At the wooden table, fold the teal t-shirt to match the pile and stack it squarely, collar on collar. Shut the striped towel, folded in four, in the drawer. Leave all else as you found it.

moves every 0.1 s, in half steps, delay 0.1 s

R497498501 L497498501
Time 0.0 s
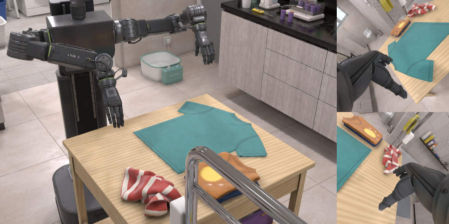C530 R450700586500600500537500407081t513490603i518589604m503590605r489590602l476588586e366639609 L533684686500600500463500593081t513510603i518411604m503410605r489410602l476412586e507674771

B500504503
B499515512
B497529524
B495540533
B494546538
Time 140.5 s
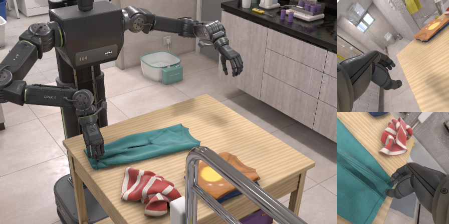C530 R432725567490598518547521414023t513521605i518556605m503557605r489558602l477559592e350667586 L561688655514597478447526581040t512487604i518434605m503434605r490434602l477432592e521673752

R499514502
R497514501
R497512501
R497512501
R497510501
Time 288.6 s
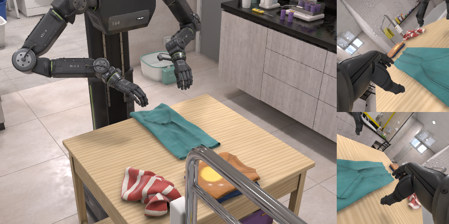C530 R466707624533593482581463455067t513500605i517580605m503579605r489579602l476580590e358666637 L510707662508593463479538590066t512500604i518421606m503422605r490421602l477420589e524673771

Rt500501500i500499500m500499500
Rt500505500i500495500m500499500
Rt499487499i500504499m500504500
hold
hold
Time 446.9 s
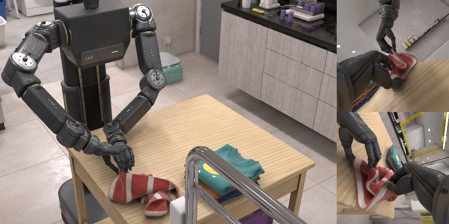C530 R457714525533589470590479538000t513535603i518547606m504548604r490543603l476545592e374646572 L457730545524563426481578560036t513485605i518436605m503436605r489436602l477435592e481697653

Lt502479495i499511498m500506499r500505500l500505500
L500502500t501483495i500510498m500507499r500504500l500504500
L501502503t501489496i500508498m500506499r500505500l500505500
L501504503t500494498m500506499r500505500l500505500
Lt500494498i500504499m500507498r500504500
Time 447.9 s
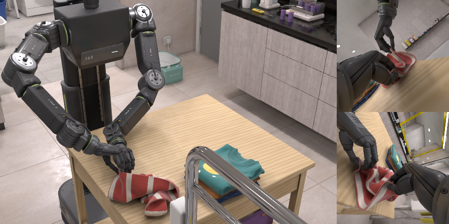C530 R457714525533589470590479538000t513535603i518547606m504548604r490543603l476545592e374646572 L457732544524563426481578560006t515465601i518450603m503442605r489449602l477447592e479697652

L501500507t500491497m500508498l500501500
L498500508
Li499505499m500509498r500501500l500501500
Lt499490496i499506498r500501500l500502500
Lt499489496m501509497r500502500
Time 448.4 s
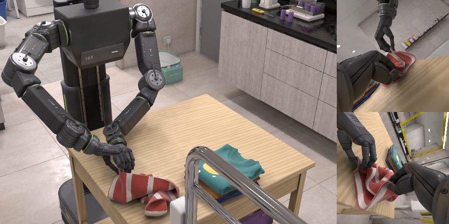C530 R457714525533589470590479538000t513535603i518547606m504548604r490543603l476545592e374646572 L457732545524563426481578560005t516465601i518451604m503443606r489450602l477448592e479697653

Li500506498m501509497l500502500
hold
Li500507498r500501500
Lt499489495r500501500l500501500
Lt500489495i499508497m500504499r500502500
Li499509497l500502500
Lt500488495
hold
Lm501504499r500501500
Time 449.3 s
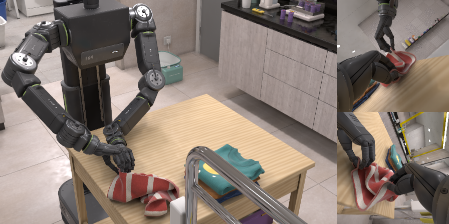C530 R457714525533589470590479538000t513535603i518547606m504548604r490543603l476545592e374646572 L457732545524563426481578560000t514463602i517451604m503451604r489454602l477453592e479697653

R501496503502500501500 L501494503i500510497l500501500
R499494502503500499500 L502490505
R499490502504500500500 L502486505t500487494r500501500
R496488503507502499500 L503482508502500501500m500505498l500501500
R496486503509502500500 L503478508i500510496
R495484502509504500500 L503476508504500502500
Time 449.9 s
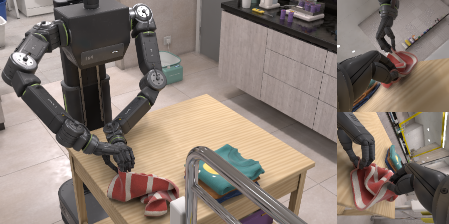C530 R457713525533590473590478537000t513535603i518547606m504548604r490543603l476545592e374645572 L457730546524564427480577561000t515464602i517452605m504452605r489456602l477454592e480697653

R495482502512504499500 L504474509t500486494
R495480502513504500500 L505472512504500502500
R495478502516506499500 L506470514e527492501
R495476502516506499500 L506466514504500502500r500501500e530486498
R494474503516506499500 L508466515504500502500e532486499
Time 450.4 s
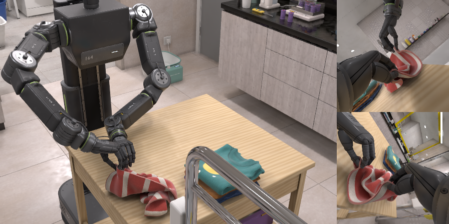C530 R456709525533592480591475532000t513535603i518547606m504548604r490543603l476545592e374644572 L458725547524565428480576562000t515463602i518452605m503452605r489456602l477454592e485697654

R493474505519508499500 L510462516505500503500e533488502
R492472507522510498500 L512460520505500503500e535490507
R493472510524510497500 L517458523505500503500
R489468512527512496500 L522456527505502503500
R487468516528514494500e479500500 L525454529504502505500
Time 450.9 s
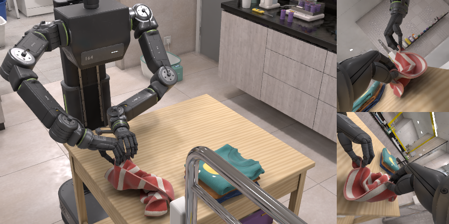C530 R454704526533594491592469523000t513535603i518547606m504548604r490543603l476545592e374641573 L460718551522568431478573565000t515463602i518452605m503452605r489457602l477454592e492695655

R486466518531516493500e474500502 L529450531503502506500
R484466521531516492500e471496503 L532450535505502507500
R482464522532516490500 L535448536505502507500
R481464524533516488500 L538448540505502507500
R482464526532516487500 L538448540505502507500
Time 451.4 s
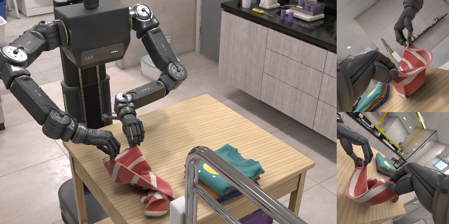C530 R451698529538592507592462505000t513535603i518547606m504548604r490543603l476545592e368640573 L466709557518572433476569568000t515463602i518452605m503452605r489457602l477454592e502693659

R482464526530516486500 L538446540505502507500
R481464528528516485500 L539446541505500507500e551476523
R481466528529518484500 L541448542505500507500e551472523
R480466530530520482500 L542448545505498507500
R479468532528520481500 L546448547507498508500
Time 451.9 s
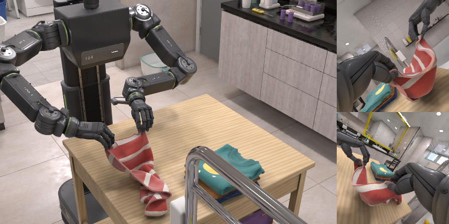C530 R448691534548585521587454486000t513536603i518547606m504548604r490543603l476545592e358639575 L473699565514575435473566570000t515463602i518452605m503452605r489457602l477454592e512689665

R477468535526520480500 L546448549507496508500
R479468536525520479500 L546448549507496508500
R479468536523518478500 L545448548505496507500
R480468534520516479500 L542448545506496505500e540468528
R482466534516514482500 L539448541506496505500e535466523
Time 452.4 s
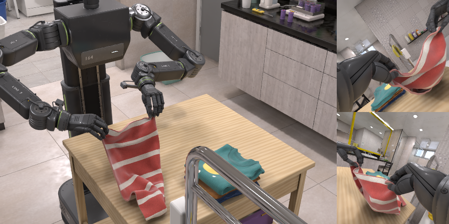C530 R444685541563573527577446466000t513536603i518547606m504549604r490543603l476545592e346640579 L482689574511579439468561573000t515463602i518452605m503452605r489457602l477454592e521684671

R483466532513512484500 L532450537506496505500e535460519
R486464531508508489500 L525450534e531456514
R488462527506506492500 L519448528504498505500
R490458524 L515448524
R492458520 L511448522505498503500
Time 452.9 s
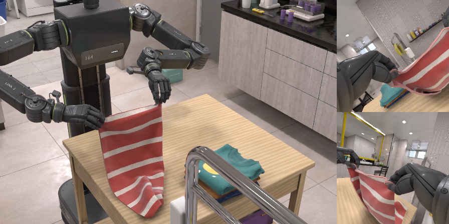C530 R441678547571565527569443456000t513536603i518548606m504549604r490543603l476545592e337642584 L488679581510581442464557574000t515463602i518452605m503452605r489457602l477454592e528676675

R492456519503500499500 L509448518
R492456519 L507450517504500502500
R493456517 L505452516504500502500
R494456515 L503454515e514460496
R494456515 L504454514504500502500e518444496
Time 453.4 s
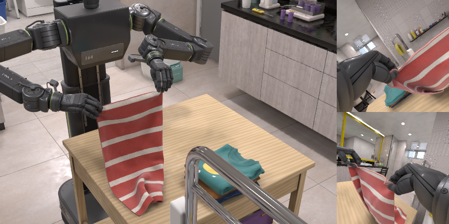C530 R440669550571564528569443455000t513536603i518547606m504549605r490543603l476545592e333639587 L489669584508583444463555575000t515463602i518452605m503452605r489457602l477454592e530671675

R495456513503500499500 L502458513e520432497
R496460512 L503458511e517432498
R496460512502500501500 L502462510502500501500e517438502
R497464510 L502464510e512442502
R498466508501500503500 L502466510e510450503
